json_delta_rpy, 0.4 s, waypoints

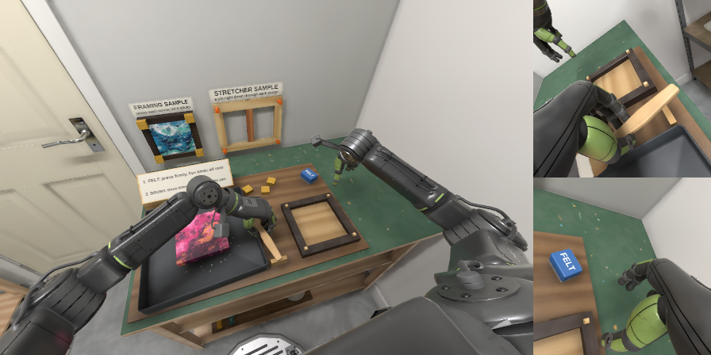R 483 -440 943, 0 1 -100, 72 -69 0, 72, tips 15 3 124, 24 90 126, 6 90 126, -10 40 66, -22 39 59. L 386 -127 907, -11 -10 -99, 4 99 -10, 15, tips 16 -31 124, 21 -63 125, 5 -60 125, -12 -57 121, -27 -84 110. Base. Camera 100 -31 1429, 66 -25 -71, -35 -94 0

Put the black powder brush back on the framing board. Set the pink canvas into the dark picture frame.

{"right": {"position": {"x": -0.1, "y": 0.5, "z": 0.3}, "thumb": {"thumb_x": -0.1, "thumb_y": -0.5, "thumb_z": -0.4}, "index": {"index_x": 0.0, "index_y": 0.6, "index_z": -0.2}, "middle": {"middle_x": 0.5, "middle_y": 1.0, "middle_z": -0.1}, "ring": {"ring_x": -0.1, "ring_y": 0.8, "ring_z": 0.0}, "little": {"little_x": 0.3, "little_y": 0.0, "little_z": 0.1}}, "left": {"position": {"x": -22.1, "y": -25.8, "z": -34.0}, "rotation": {"roll": 3.6, "pitch": -3.3, "yaw": -11.9}, "grip": 0.00, "thumb": {"thumb_x": -0.5, "thumb_y": -35.0, "thumb_z": -17.1}, "index": {"index_x": -0.8, "index_y": 16.3, "index_z": -6.1}, "middle": {"middle_x": 0.3, "middle_y": 12.1, "middle_z": -5.8}, "ring": {"ring_x": 0.9, "ring_y": 5.5, "ring_z": -2.2}, "little": {"little_x": 0.5, "little_y": -0.1, "little_z": 0.0}}, "base": {"forward": 0.0, "left": 0.1, "turn_left": 0.0}}
